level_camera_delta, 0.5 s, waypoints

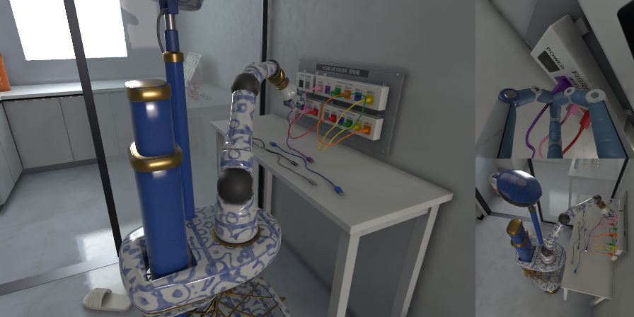R 288 327 1382, 58 76 28, 65 -23 -72, 1, tips 0 -10 132, 5 2 129, -8 6 133. Base. Camera 443, 0 39 92, 100 1 0

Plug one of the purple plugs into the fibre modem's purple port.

R505500500500501499499t500510495i492496495m511493490 B501500499
